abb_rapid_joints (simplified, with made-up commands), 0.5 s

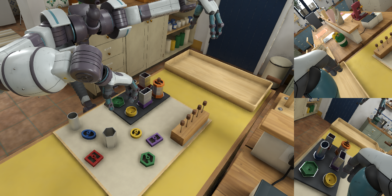R joints 131 55 -77 97 123 -80 -48, 716 -209 144, 0 1 -100, -3 100 1, 62, tips 21 17 153, 30 98 155, 5 99 155. L joints 149 67 -76 113 86 -92 44, 674 323 295, 0 0 -100, -100 4 0, 119, tips 21 14 152, 30 -130 154, 6 -130 154. Torso joints 265. Camera 1202 -523 651, -56 52 -64, 66 75 4
T_ROB_R: MoveAbsJ [131.0,55.4,-77.2,96.6,122.6,-80.3,-48.2], v10, fine, tool0;
T_ROB_R: g_MoveTo 61.5;
T_ROB_R: Set_thumb [21.5,16.8,153.5];
T_ROB_R: Set_index [30.1,98.2,154.6];
T_ROB_R: Set_middle [5.2,99.3,154.8];
T_ROB_L: MoveAbsJ [149.0,67.1,-75.9,113.5,85.7,-91.5,43.7], v10, fine, tool0;
T_ROB_L: g_MoveTo 119.0;
T_ROB_L: Set_thumb [21.5,13.6,151.9];
T_ROB_L: Set_index [29.9,-129.6,153.6];
T_ROB_L: Set_middle [5.8,-130.1,154.5];
Set_torso [265.4];

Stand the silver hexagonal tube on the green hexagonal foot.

T_ROB_R: MoveAbsJ [129.3,57.0,-78.1,86.5,122.1,-83.5,-57.5], v300, fine, tool0;
T_ROB_R: g_MoveTo 61.7;
T_ROB_R: Set_thumb [21.7,17.1,153.4];
T_ROB_R: Set_index [29.5,98.4,154.6];
T_ROB_R: Set_middle [5.3,99.4,154.8];
T_ROB_L: MoveAbsJ [149.0,67.1,-75.9,113.5,85.8,-91.6,43.6], v10, fine, tool0;
